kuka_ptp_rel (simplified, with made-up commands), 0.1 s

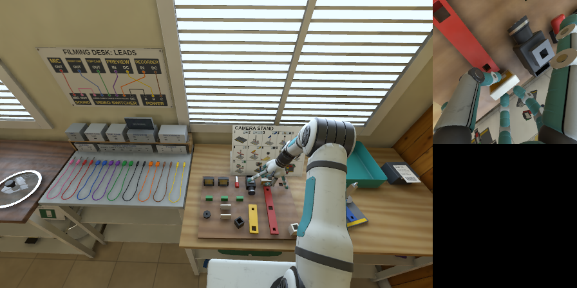R joints 13 58 87 24 42 -34, 628 -64 841, -1 28 -96, 100 3 0, 34, tips 0 -25 146, 113 -37 129, 15 20 146, -15 20 147, -109 -35 133. Torso joints 773. Base. Camera 25 189 1722, 70 3 -71, 4 -100 0

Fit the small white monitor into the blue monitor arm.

PTP_REL {A1 -0.06, A2 0.11, A3 -0.03, A4 0.05, A5 -0.08, A6 0.00}
GRIP(33.9)
